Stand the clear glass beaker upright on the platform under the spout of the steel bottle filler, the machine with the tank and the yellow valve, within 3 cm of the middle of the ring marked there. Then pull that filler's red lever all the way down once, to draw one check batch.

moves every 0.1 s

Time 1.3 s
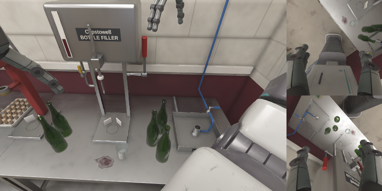C539 R521525379500600500426500433126t500425646i512574647m488574647e587497319 L443541294500600500574500567126t500575645i512426647m488426647e390502218

R500498498 L500499498
R500501498 L500501498e498506504
R500506498e497503497 L500506498e494519509
R500513498e496508495 L499514498e491532513
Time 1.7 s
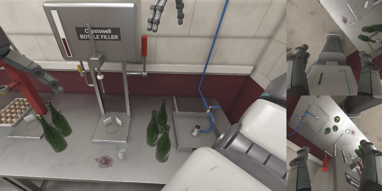C539 R521526379500600500426500433126t500425646i512574647m488574647e587496318 L443542294500600500574500567126t500575645i512426647m488426647e389504219

R499520498e496515495 L499521498e491539514
R499525499e498519496 L499525499e492540513
R499524498e498520497 L500524499e494537512
R500521498e498520498 L500522498e495534510
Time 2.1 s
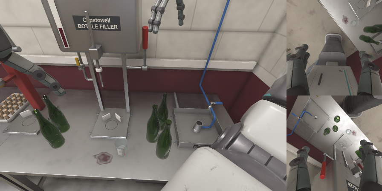C540 R522527378500600500426500433126t500425646i512574647m488574647e588493315 L444543293500600500574500567126t500575645i512426647m488426647e386510223

R500519498e497520499 L500520497e496531509
R500518497e497520499 L500519498e496530509
R500520497e497520500 L500520498e496531510
R500518498e497519500 L500518498e496529509
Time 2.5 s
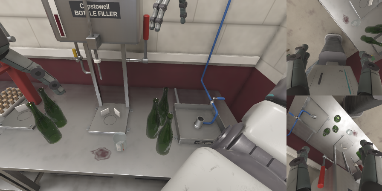C540 R524527376500600500426500433126t500425646i512574647m488574647e589492312 L445542291500600500574500567126t500575645i512426647m488426647e386514225

R500518499e497519500 L500519498e496528509
R500518498e497519500 L500519498e496529510
R500518497e497519499 L501519498e496530511
R501515497e497519498 L501515497e497529512
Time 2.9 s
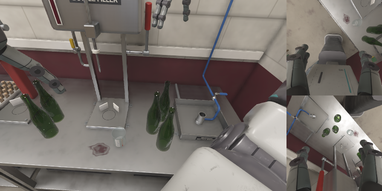C541 R526526374500600500426500433126t500425646i512574647m488574647e590491309 L447542289500600500574500567126t500575645i512426647m488426647e386517226

R501509497e496516498 L501509497e499525511
R501501497e497507498 L501502497e500514508
hold
hold
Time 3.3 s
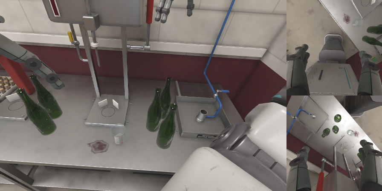C542 R528523372500600500426500433126t500425646i512574647m488574647e591491306 L449539287500600500574500567126t500575645i512426647m488426647e387519228

hold
R500500498
L499501500t500496500i500504500m500504500
L500506500502502500500t500490500i500510500m500510500e498500497
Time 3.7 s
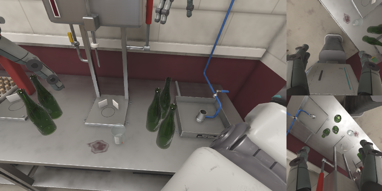C542 R528523372500600500426500433126t500425646i512574647m488574647e590491307 L449539287500600500574500567126t500573646i512429647m488429647e387520228

L501514501504504501500t500488500i500512500m500512500e495503495
L503526502507507501500t500496501i500503501m500503501e492509495
L504536505510509502500t500504500i500499500m500499500
L505545507512511502500t500500499i500502500m500502500
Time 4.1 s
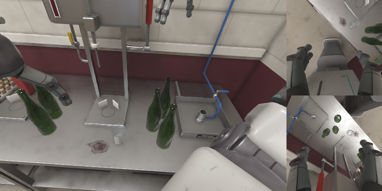C542 R527523372500600500426500433126t500425646i512574647m488574647e590491307 L450552290498599512581495558116t500568646i512435647m488435647e384523226

L505550509513513502500t500498499i500503499m500503499
L506552511514514502500t500495499i500503499m500503499
L506551512514513503500t500492502i500504501m500504501
L507551512514513503500t500501500i500501500m500501500
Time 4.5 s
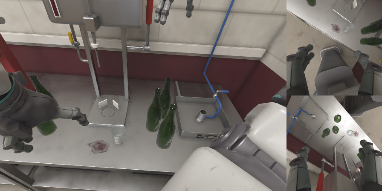C542 R527523372500600500426500433126t500425646i512574647m488574647e591491307 L453574296498595531591489539105t500561646i512439647m488439647e379534225

L507550512514513502500t500498501i500503501m500503501
L507551513514514502500t500488501i500511501m500511501
L507549514514514502500t500500499i500499500m500499500e494526496
L507550516514513503500i500497499m500497499
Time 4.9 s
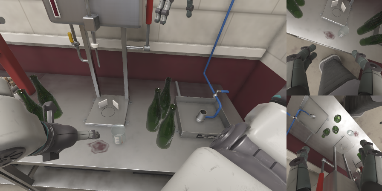C542 R528523372500600500426500433126t500425646i512574647m488574647e591491307 L456595303504587549597486518097t500557647i512444648m488444648e375545223

L507549517514513503500
L508549519514513503500i500497499m500497499
L508547520513513502500
L509548521514514502500
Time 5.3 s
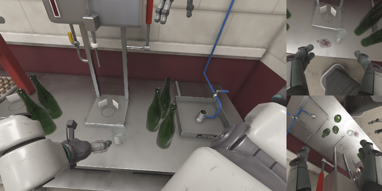C542 R528523372500600500426500433126t500425646i512574647m488574647e591491307 L460616312511576564599489496106t500563645i512439647m488439647e375558224

L509547523514514503500
L509546525514513503500e507530506
L509544526514513502500e509528507
L509541527513512502500
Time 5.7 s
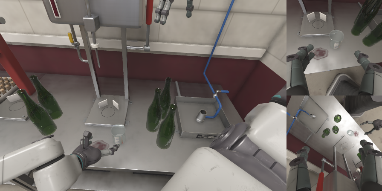C542 R527523372500600500426500433126t500425646i512574647m488574647e591491307 L464635323523563574597495474106t500563645i512439647m488439647e377571226

L508535525511510502500
L506526521508507501500
L504519516505504501500
L504513511
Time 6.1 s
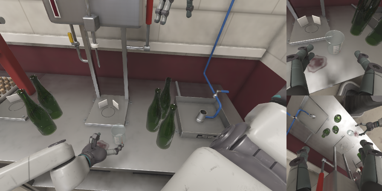C542 R527524372500600500426500433126t500425646i512574647m488574647e591491307 L467646332529556578594500465106t500563645i512439647m488439647e382580229

L502506507
L501502503
hold
hold
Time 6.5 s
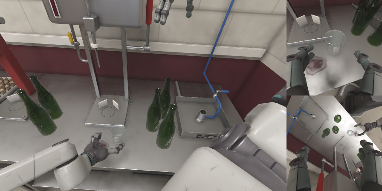C542 R527524372500600500426500433126t500425646i512574647m488574647e591491307 L468648333529556578594500465106t500563645i512439647m488439647e383582231

hold
hold
L500498498
L500497497
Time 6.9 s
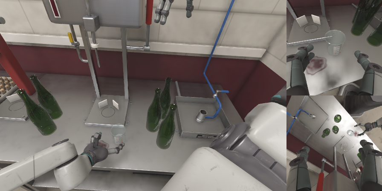C542 R527524372500600500426500433126t500425646i512574647m488574647e591491307 L468647333529556578594500465106t500563645i512439647m488439647e383581230

hold
hold
L499498499
hold
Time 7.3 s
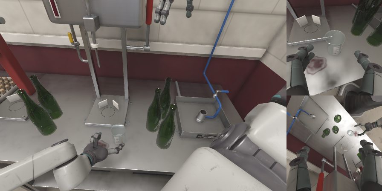C542 R527524372500600500426500433126t500425646i512574647m488574647e591491307 L467647333529556578594500466106t500563645i512439647m488439647e383581230

L500499500t500496500i500504500m500504500
L502502503t500493501i500503501m500503501
L504506508t500498500i500501500m500501500
L507510515t500498500i500502500m500502500
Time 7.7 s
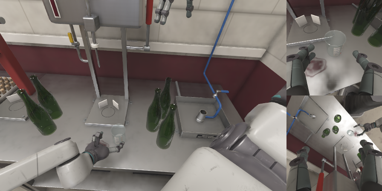C542 R527524372500600500426500433126t500425646i512574647m488574647e591491307 L468649336529556578594500466100t500558646i512442647m488442647e384582232

L509514521t500490501i500509501m500509501
L510516524t500480501i500516501m500516501e520506522
L510515523t500501500i500501500m500501500e520505522
L508512519t500502499i500502499m500502499
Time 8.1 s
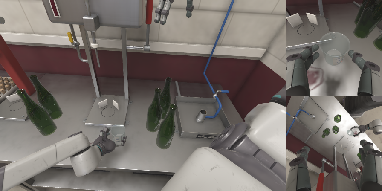C542 R527523372500600500426500433126t500425646i512574647m488574647e590491306 L473656346529556578594500465081t500549647i512451648m488451648e392585240

L506510514t500500499i500504499m500504499
L504506510t500492499i500510499m500510499
L502503505t500489500i500511500m500511500
Lt500491500i500511500m500511500
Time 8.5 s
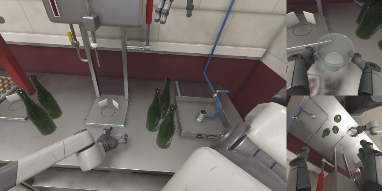C542 R527523372500600500426500433126t500425646i512574647m488574647e590491306 L474659350529556578594500465068t500544646i512459647m488458647e396586244

L500499499t500503500i500505500m500501500
Lt500499500m500504500
Lt500488499i500509499m500509499
Lt500478497i500514498m500515498
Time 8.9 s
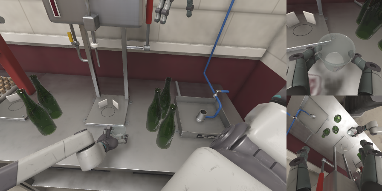C542 R527523372500600500426500433126t500425646i512574647m488574647e590491306 L474659350529556578594500465067t500545646i512461647m488461647e396586244

Lt500478497i500515498m500515498
Lt500476496i500519497m500519497
hold
hold
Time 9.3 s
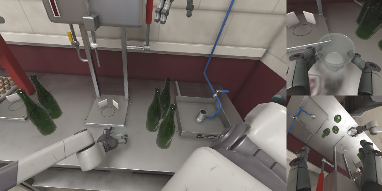C542 R527523372500600500426500433126t500425646i512574647m488574647e590491307 L474659350529556578594500465065t500544646i512462647m488461647e396586244

L500498499
L500495499
L500491499
L500485498
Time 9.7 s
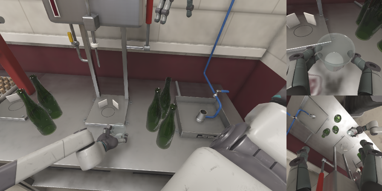C542 R527523372500600500426500433126t500425646i512574647m488574647e590491306 L474657350528556578594500466065t500544646i512462647m488461647e396585244

L500482498
L500480499
L500481499
L501483498
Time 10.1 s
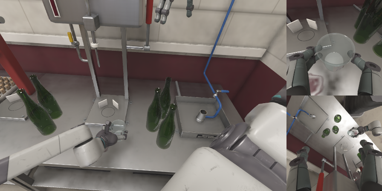C542 R527523372500600500426500433126t500425646i512574647m488574647e590491306 L474649350528556578594500466065t500544646i512462647m488461647e394581244

L500488498
hold
L500497499
hold
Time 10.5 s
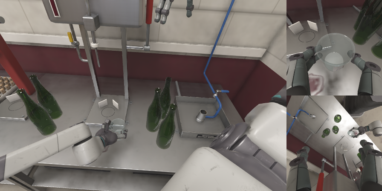C542 R527523372500600500426500433126t500425646i512574647m488574647e590491306 L474647350529556578594500466065t500544646i512462647m488461647e393579244

hold
L496496498
L491494498500498500500
L484494508500497500500e499492501
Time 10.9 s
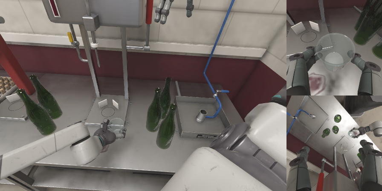C542 R527523372500600500426500433126t500425646i512574647m488574647e590491306 L472646350527556578594500467065t500544646i512462647m488461647e392579243

L478495519500495500500e503490507
L475496531500494500500e509489513
L475499538500493500500e515492517
L477498542501493500500e521492520
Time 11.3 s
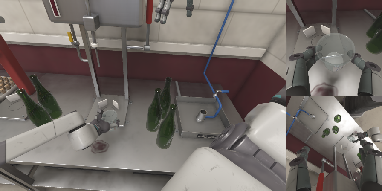C542 R527523372500600500426500433126t500425646i512574647m488574647e591491306 L462646364520556580597500475065t500544646i512462647m488461647e396575248

L479499542501493500500e525494522
L480500542500493500500e530495523
L483503540500494500500e535498524
L486503537500495500500e537501522
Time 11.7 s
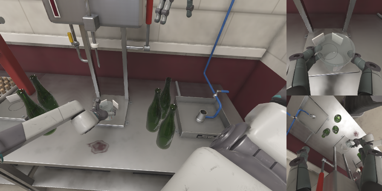C542 R527523372500600500426500433126t500425646i512574647m488574647e591491306 L454648383513556582599500484065t500544646i512462647m488461647e408573257

L489505532500496500500
L491506526
L494507518501499500500
L496507509
